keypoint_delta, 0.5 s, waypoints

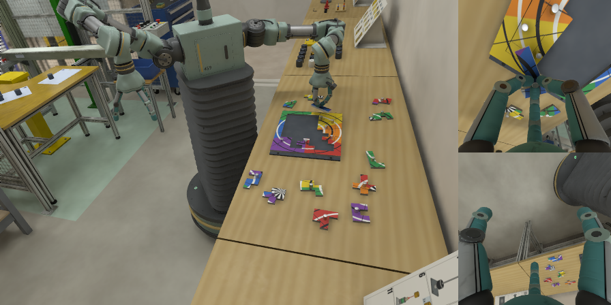R -375 497 962, 0 100 0, 94 0 35, 142, tips 0 -82 147, 71 41 147, -71 41 147. L 325 680 1222, 0 100 0, -66 0 -75, 7, tips 0 12 146, 9 -5 146, -10 -6 146. Base. Camera 1578, -7 60 80, 99 11 0

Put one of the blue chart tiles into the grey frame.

R499500500501500499501500499 L364509427497499520501500480t500493497i492506495m508504496 B500500500
